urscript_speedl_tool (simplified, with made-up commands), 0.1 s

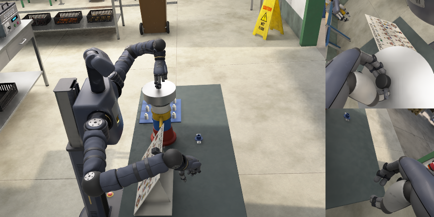R 29 1032 1028, 1 100 4, 61 -4 80, 27, tips 15 26 124, 24 67 125, 6 68 125, -10 40 66, -21 39 59. L -94 954 1677, 0 100 0, 3 0 100, 29, tips 15 -23 124, 24 -66 125, 6 -66 126, -10 -43 56, -22 -42 51. Base. Camera 1336, -4 55 83, 100 7 0

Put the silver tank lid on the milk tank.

right: speedl(in_tool([0.000, 0.000, 0.000, 0.00, 0.00, 0.00]), a=5)
right: rq_move(185)
right: set_thumb([0.000, 0.000, 0.000])
right: set_index([0.000, 0.000, 0.000])
right: set_middle([0.000, 0.000, 0.000])
right: set_ring([0.000, 0.000, 0.000])
right: set_little([0.000, 0.000, 0.000])
left: speedl(in_tool([0.000, 0.023, -0.153, 0.00, 0.00, 0.00]), a=5)
left: rq_move(143)
left: set_thumb([0.000, 0.046, -0.001])
left: set_index([0.000, -0.067, -0.001])
left: set_middle([0.000, -0.067, -0.001])
left: set_ring([0.002, 0.023, 0.042])
left: set_little([0.006, 0.020, 0.020])
set_base([0.000, 0.000, 0.00])
